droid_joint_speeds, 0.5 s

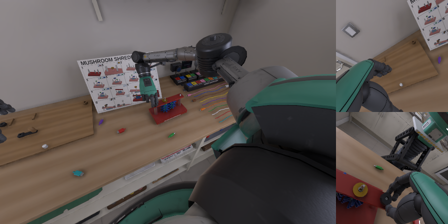R joints 95 36 -112 60 -55 103 39, 475 -257 119, 0 0 -100, -96 29 0, 15, tips 13 34 123, 24 67 125, 6 61 123, -10 41 57, -22 41 52. L joints 53 41 -30 118 44 -104 42, 486 190 279, 0 0 -100, -100 0 0, 96, tips 15 12 123, 21 -106 124, 4 -106 125, -13 -107 122, -28 -104 102. Torso joints 352. Base. Head -37 46. Camera 79 -48 528, 53 -42 -74, -60 -80 2

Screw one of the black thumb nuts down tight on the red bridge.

[-0.03, 0.18, 0.07, 0.09, 0.17, -0.24, 0.49, 1.00, 0.000, 0.002, -0.001, 0.001, -0.003, -0.002, 0.000, -0.003, 0.000, 0.001, 0.004, -0.002, -0.001, 0.002, -0.002, 0.00, 0.00, 0.00, 0.00, 0.00, 0.00, 0.00, 0.00, 0.000, 0.000, 0.000, 0.000, 0.000, 0.000, 0.000, 0.000, 0.000, 0.000, 0.000, 0.000, 0.000, 0.000, 0.000, 0.000, 0.000, 0.001, 0.002, 0.00, 0.00]
